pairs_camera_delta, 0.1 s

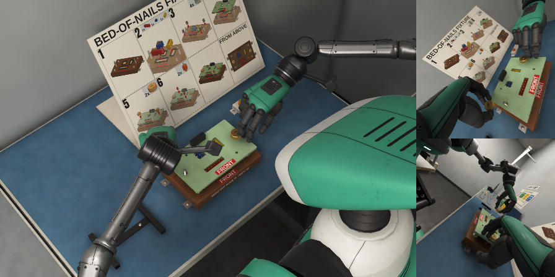R 110 -15 1384, -26 77 59, -69 27 -67, 38, tips 15 20 124, 24 73 126, 6 73 125, -10 40 66, -21 39 60. L -85 49 1284, 0 55 83, 13 83 -55, 17, tips 15 -27 124, 24 -60 125, 6 -59 125, -10 -42 56, -22 -42 51. Camera 1156, -1 -61 -80

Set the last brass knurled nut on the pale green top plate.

R: position x=-3 y=+0 z=+1 rotation rx=+0.1 ry=+0.4 rz=+0.2 grip=+3 thumb thumb_x=+0 thumb_y=+0 thumb_z=+0 index index_x=+0 index_y=+0 index_z=+0 middle middle_x=-1 middle_y=+6 middle_z=+1 ring ring_x=+0 ring_y=+0 ring_z=+0 little little_x=+1 little_y=+0 little_z=-1 | L: position x=+28 y=+2 z=+4 rotation rx=+0.0 ry=+3.5 rz=+3.8 grip=-15 thumb thumb_x=+2 thumb_y=-18 thumb_z=-5 index index_x=-2 index_y=+8 index_z=-3 middle middle_x=-1 middle_y=+9 middle_z=-4 ring ring_x=+0 ring_y=+0 ring_z=+0 little little_x=+1 little_y=+0 little_z=+0
